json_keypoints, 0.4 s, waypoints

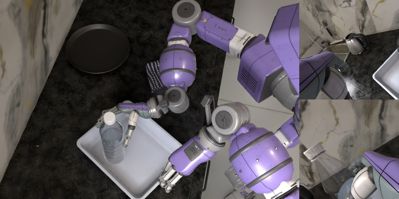R 570 -307 143, 86 32 -40, 35 -94 0, 91, tips 15 -7 125, 21 99 125, 4 99 126, -13 100 122. L 495 -59 274, 0 0 -100, -100 0 0, 96, tips 15 12 123, 21 -106 124, 4 -106 125, -13 -107 122. Camera 793 238 1259, -29 -45 -85, -85 52 2
{"right": {"points": [467.3, -345.3, 190.6, 550.9, -254.7, 142.8, 589.7, -358.8, 142.6], "thumb": [15.0, -6.6, 124.6], "index": [21.2, 99.4, 125.4], "middle": [3.7, 99.5, 125.6], "ring": [-12.5, 99.6, 121.6]}, "left": {"points": [495.0, -59.1, 393.7, 436.9, -59.3, 273.8, 552.9, -59.1, 273.7], "thumb": [15.1, 12.0, 123.1], "index": [21.1, -105.7, 124.2], "middle": [4.0, -106.2, 125.3], "ring": [-12.5, -106.9, 121.6]}}

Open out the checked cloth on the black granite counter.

{"right": {"points": [440.1, -353.8, 195.3, 524.6, -264.1, 147.4, 562.3, -368.2, 147.1], "thumb": [14.7, -6.1, 124.6], "index": [21.1, 99.9, 125.4], "middle": [3.7, 100.1, 125.6], "ring": [-12.5, 99.2, 121.5]}, "left": {"points": [494.9, -59.3, 393.7, 436.8, -59.5, 273.8, 552.8, -59.3, 273.7]}}
